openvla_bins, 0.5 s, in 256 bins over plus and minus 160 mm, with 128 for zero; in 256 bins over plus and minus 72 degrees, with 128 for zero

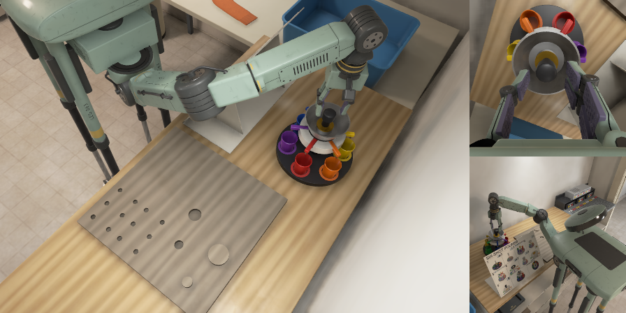R 252 -129 935, -4 52 85, -99 -11 2, 52. Base. Camera 1826, 4 -53 -85

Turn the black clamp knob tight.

67 154 104 128 128 128 191 128 128 128
